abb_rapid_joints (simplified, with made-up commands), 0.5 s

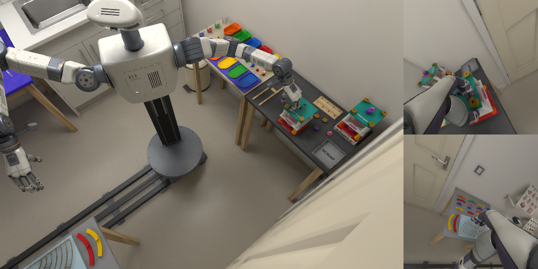R joints 41 123 -41 119 109 -46 8, 390 -487 405, 0 0 -100, 100 0 0, 96, tips 15 -12 123, 21 106 124, 4 106 125, -13 107 122, -28 104 102. L joints -41 43 58 103 59 -66 -1, 295 657 164, -1 -1 -100, -90 -43 1, 32, tips 15 -24 124, 24 -71 125, 7 -70 125, -10 -40 65, -22 -39 58. Torso joints 789. Base. Camera 891 60 1276, -46 9 -88, 30 95 -6
T_ROB_R: MoveAbsJ [41.2,122.8,-40.5,119.3,108.8,-46.3,8.3], v10, fine, tool0;
T_ROB_R: g_MoveTo 96.0;
T_ROB_R: Set_thumb [14.9,-12.0,123.1];
T_ROB_R: Set_index [21.1,105.6,124.2];
T_ROB_R: Set_middle [3.9,106.3,125.3];
T_ROB_R: Set_ring [-12.6,106.7,121.6];
T_ROB_R: Set_little [-28.1,104.4,102.2];
T_ROB_L: MoveAbsJ [-40.9,42.9,57.6,103.5,58.9,-65.5,-1.3], v10, fine, tool0;
T_ROB_L: g_MoveTo 31.9;
T_ROB_L: Set_thumb [14.6,-23.6,124.0];
T_ROB_L: Set_index [24.0,-70.9,124.9];
T_ROB_L: Set_middle [6.6,-70.2,125.1];
T_ROB_L: Set_ring [-9.6,-40.4,65.1];
T_ROB_L: Set_little [-21.9,-39.5,58.0];
Set_torso [789.5];
Set_base [0.0,0.0,0.0];

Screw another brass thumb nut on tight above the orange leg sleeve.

T_ROB_R: MoveAbsJ [41.2,122.8,-40.5,119.4,108.7,-46.3,8.3], v10, fine, tool0;
T_ROB_L: MoveAbsJ [-25.2,42.1,43.4,110.7,17.1,-95.0,62.8], v150, fine, tool0;
T_ROB_L: g_MoveTo 29.8;
T_ROB_L: Set_thumb [14.6,-24.6,124.0];
T_ROB_L: Set_index [24.0,-69.8,124.9];
T_ROB_L: Set_middle [6.6,-68.2,125.0];
T_ROB_L: Set_ring [-9.6,-40.1,65.8];
T_ROB_L: Set_little [-20.9,-39.5,59.0];
